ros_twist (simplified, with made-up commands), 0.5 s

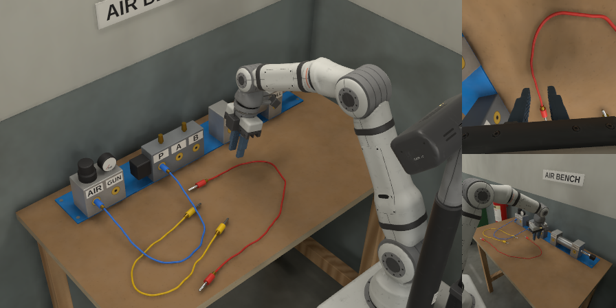R 608 59 77, 4 20 -98, -99 13 -1, 26. Base. Camera -517 1037 1314, 58 -50 -64, -64 -77 1

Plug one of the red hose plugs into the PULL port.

twist: {linear: {x: 0.021, y: 0.190, z: -0.025}, angular: {x: 0.39, y: -0.04, z: 0.10}}
gripper: {position: 0.026}
cmd_vel: {linear: {x: 0.000, y: 0.000}, angular: {z: 0.000}}
